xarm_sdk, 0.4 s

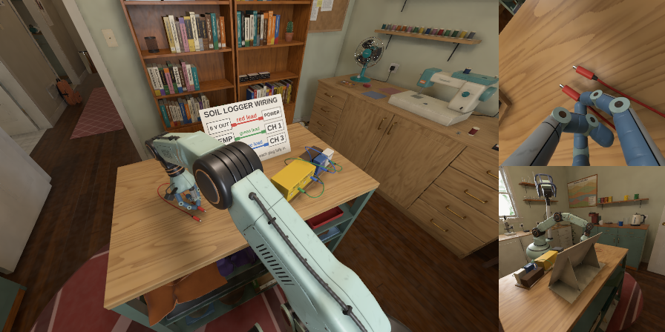R 523 124 837, -35 -15 -92, 85 37 -38, 13, tips 0 28 102, 7 2 144, -8 2 145. Base. Camera 54 168 1413, 65 -38 -66, -51 -86 0
arm.set_servo_cartesian([522.7, 124.1, 836.8, -157.5, 0.0, 113.5])
arm.set_gripper_position(80)
arm.move_thumb(0.0, 28.5, 101.9)
arm.move_index(7.1, 1.6, 144.3)
arm.move_middle(-8.0, 2.4, 144.5)
base.move(0.0, 0.0, 0.0)

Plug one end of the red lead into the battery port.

arm.set_servo_cartesian([520.3, 119.9, 864.4, -157.5, 0.0, 113.5])
arm.set_gripper_position(0)
arm.move_index(-4.7, 1.3, 138.7)
arm.move_middle(3.3, 1.2, 138.9)
base.move(0.0, 0.2, 0.0)
